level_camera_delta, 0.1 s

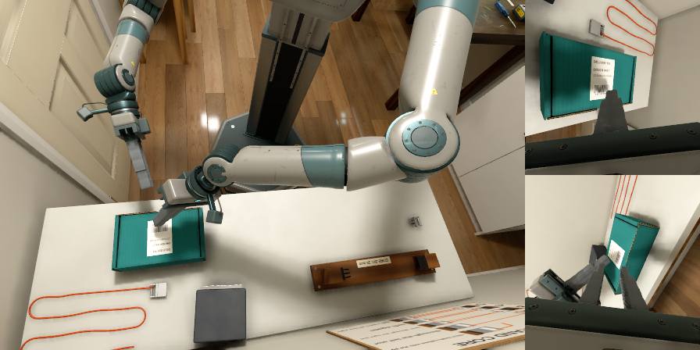R -196 653 249, 33 41 -85, -14 91 38, 30. L -155 672 162, -59 76 -26, -70 -64 -31, 0. Base. Camera 782, 14 90 40, 99 -15 0

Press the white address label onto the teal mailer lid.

R500500500500500500500 L524448511500500500529 B500500500
